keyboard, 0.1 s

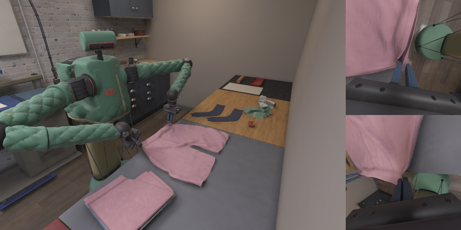R -206 674 927, 31 82 49, -42 58 -70, 3. L -23 673 1236, -11 98 -14, -85 -2 52, 11. Base. Camera 709, 0 45 89, 100 0 0

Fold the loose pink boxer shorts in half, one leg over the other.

R> d2 f2 s1 x3 L> d2 f2 s1 x6 B -1 0 0.0
